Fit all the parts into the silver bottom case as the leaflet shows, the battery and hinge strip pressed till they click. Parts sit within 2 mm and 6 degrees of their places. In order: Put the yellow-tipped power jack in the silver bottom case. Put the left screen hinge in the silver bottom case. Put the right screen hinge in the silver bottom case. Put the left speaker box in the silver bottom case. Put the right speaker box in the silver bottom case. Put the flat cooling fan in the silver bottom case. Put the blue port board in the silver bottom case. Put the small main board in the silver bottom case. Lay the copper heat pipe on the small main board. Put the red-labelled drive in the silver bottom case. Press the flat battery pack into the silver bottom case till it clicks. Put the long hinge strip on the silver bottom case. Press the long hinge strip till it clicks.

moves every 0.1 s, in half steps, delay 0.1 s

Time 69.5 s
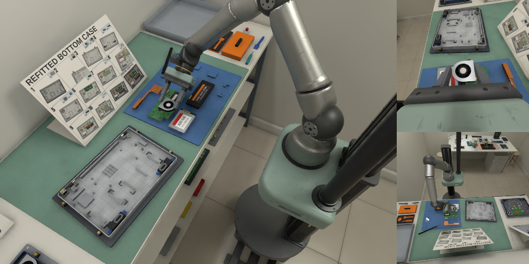C554 R469700416458558430414500551054e554602434

R439496413500502500500
R437498413500504500500
R437498413
R437498413
R437500413500502500500
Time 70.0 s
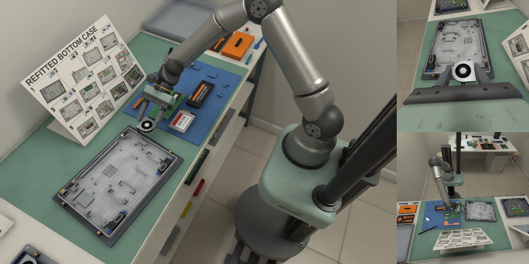C554 R452700392457558431415500552054e544603425

R439502413500504502500
R439502415
R439502415500502500500
R437504413500502500500
R437506413502504500500
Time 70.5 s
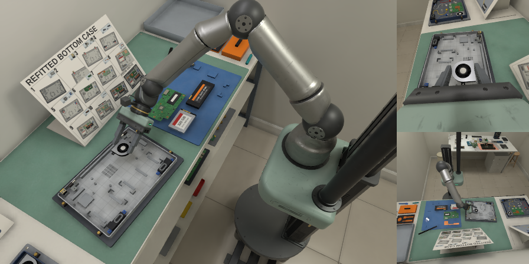C554 R436700370456558431416500554054e531609415

R437508413
R437510413500502502500
R439514415
R440518417500504500500
R442524420
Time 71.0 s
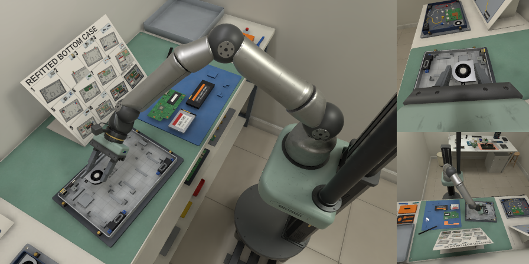C554 R419704346455558433417500556054e518619401

R455530438
R472534463500502502500
R486526486
R495516495
hold
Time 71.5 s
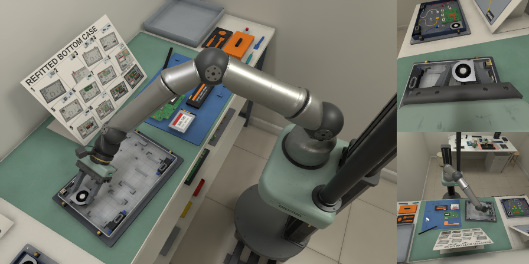C554 R411711336453558433418500557054e512628394

R500504502
hold
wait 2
R502502500
R504506499
R504510499
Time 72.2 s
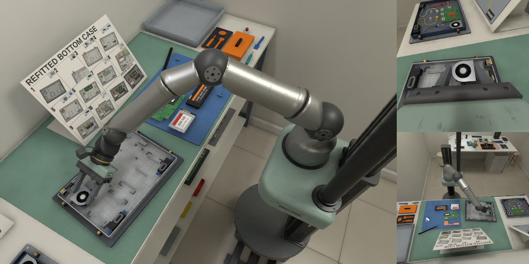C554 R412712336453558433418499557054e512628395

R502510498
R500510500
R500510500
R500508500
R500504500
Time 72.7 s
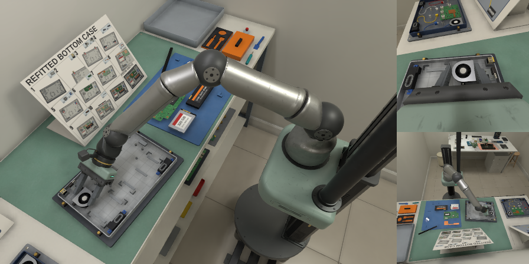C554 R412715336453558433418500557054e511630395

R500502500
R500502500
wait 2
R500502500500500500510
R500500500500500500506
hold
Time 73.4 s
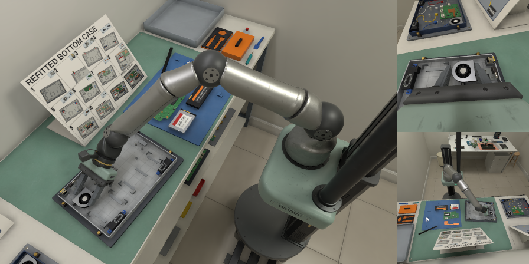C554 R412715336453558433418500557063e511630395

hold
hold
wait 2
R506484503500496500500
R515468508500490500487
R538464526502474500500
